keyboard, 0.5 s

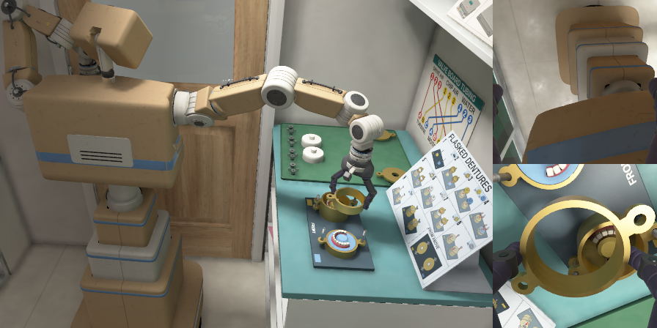R 339 769 949, 0 100 1, -79 -1 61, 85, tips 0 -51 146, 0 51 147. L -518 723 1352, 0 100 0, 100 0 -7, 126, tips 0 75 146, 0 -74 147. Base. Camera 895, 2 57 82, 100 -4 0

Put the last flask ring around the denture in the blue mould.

R> a24 f1 s82 x15 L> s1
